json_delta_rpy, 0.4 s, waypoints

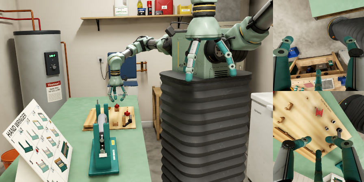R 302 -480 142, 0 0 -100, 8 100 0, 45, tips 0 -31 147, 26 15 146, -26 15 146. L 317 410 427, 0 0 -100, 0 -100 0, 142, tips 0 82 147, 71 -41 147, -71 -41 147. Base. Camera 747 994 539, -36 -91 -22, -93 37 -3

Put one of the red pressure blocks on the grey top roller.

{"right": {"position": {"x": -55.9, "y": -29.2, "z": -62.0}, "rotation": {"roll": 0.2, "pitch": -0.2, "yaw": -10.6}, "thumb": {"thumb_x": 0.0, "thumb_y": -0.2, "thumb_z": 0.1}, "index": {"index_x": 0.1, "index_y": 0.1, "index_z": 0.2}, "middle": {"middle_x": -0.2, "middle_y": 0.2, "middle_z": 0.1}}, "left": {"position": {"x": 0.7, "y": 0.1, "z": -0.2}}, "base": {"forward": 0.1, "left": 0.1, "turn_left": 0.0}}
